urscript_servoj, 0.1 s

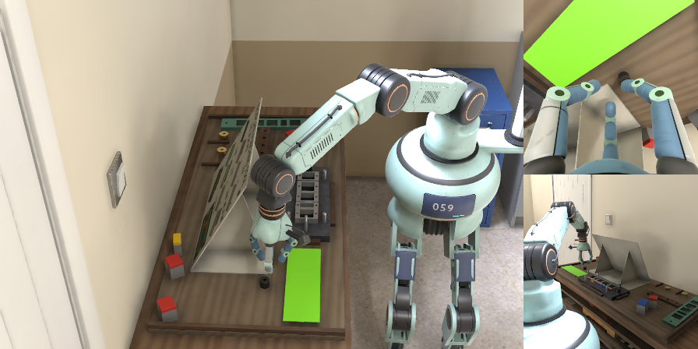R joints 44 55 51 1 69 18, 456 -482 78, -5 -4 -100, 46 -89 2, 36, tips 0 -26 147, 22 13 147, -23 13 147. Torso joints 286. Base. Camera 1689 -372 1165, -82 -8 -56, -8 100 -3
servoj([0.7763, 0.9586, 0.8878, 0.0227, 1.2104, 0.3174])
rq_move(191)
set_thumb([0.000, -0.026, 0.147])
set_index([0.022, 0.013, 0.147])
set_middle([-0.023, 0.013, 0.147])
set_torso([0.286])
set_base([0.000, 0.000, 0.0000])

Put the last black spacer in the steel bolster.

servoj([0.7672, 1.0509, 0.7375, 0.0218, 1.2570, 0.2850])
rq_move(190)
set_index([0.023, 0.013, 0.147])
